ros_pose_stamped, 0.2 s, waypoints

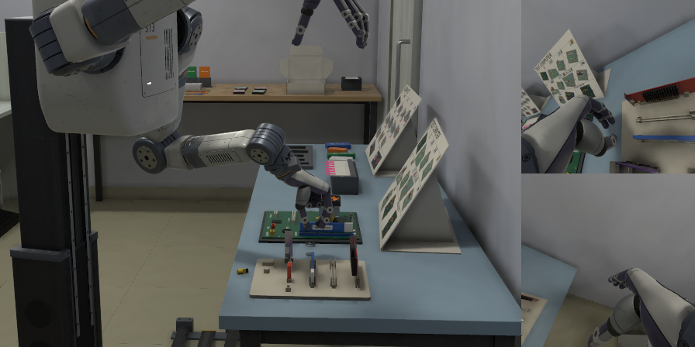R 451 17 1336, 0 0 -100, 100 0 0, 96, tips 15 -12 123, 21 106 124, 4 106 125, -13 107 122, -28 104 102. L 360 314 905, 2 5 -100, -76 -64 -5, 17, tips 15 -31 124, 24 -63 125, 6 -63 126, -10 -40 66, -21 -39 60. Base. Camera 749 -1410 1431, -28 93 -23, 96 29 0
right_pose: {position: {x: 0.4508, y: 0.0169, z: 1.3362}, orientation: {x: 0.707, y: 0.707, z: 0.000, w: 0.000}}
right_gripper: {position: 0.0960}
right_thumb: {thumb_x: 0.0149, thumb_y: -0.0120, thumb_z: 0.1231}
right_index: {index_x: 0.0211, index_y: 0.1056, index_z: 0.1242}
right_middle: {middle_x: 0.0039, middle_y: 0.1063, middle_z: 0.1253}
right_ring: {ring_x: -0.0126, ring_y: 0.1067, ring_z: 0.1216}
right_little: {little_x: -0.0281, little_y: 0.1044, little_z: 0.1022}
left_pose: {position: {x: 0.3600, y: 0.3140, z: 0.9048}, orientation: {x: -0.906, y: 0.422, z: 0.000, w: 0.027}}
left_gripper: {position: 0.0167}
left_thumb: {thumb_x: 0.0148, thumb_y: -0.0308, thumb_z: 0.1244}
left_index: {index_x: 0.0240, index_y: -0.0625, index_z: 0.1251}
left_middle: {middle_x: 0.0064, middle_y: -0.0625, middle_z: 0.1256}
left_ring: {ring_x: -0.0098, ring_y: -0.0403, ring_z: 0.0661}
left_little: {little_x: -0.0214, little_y: -0.0387, little_z: 0.0598}
base: {forward: 0.0000, left: 0.0000, turn_left: 0.000}

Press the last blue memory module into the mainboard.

right_pose: {position: {x: 0.4511, y: 0.0171, z: 1.3361}, orientation: {x: 0.707, y: 0.707, z: 0.000, w: 0.000}}
left_pose: {position: {x: 0.3665, y: 0.2817, z: 0.9087}, orientation: {x: -0.864, y: 0.503, z: -0.002, w: 0.016}}
left_thumb: {thumb_x: 0.0150, thumb_y: -0.0313, thumb_z: 0.1245}
left_index: {index_x: 0.0245, index_y: -0.0620, index_z: 0.1253}
left_middle: {middle_x: 0.0062, middle_y: -0.0619, middle_z: 0.1255}
left_little: {little_x: -0.0210, little_y: -0.0392, little_z: 0.0595}
base: {forward: 0.0000, left: 0.0002, turn_left: 0.000}
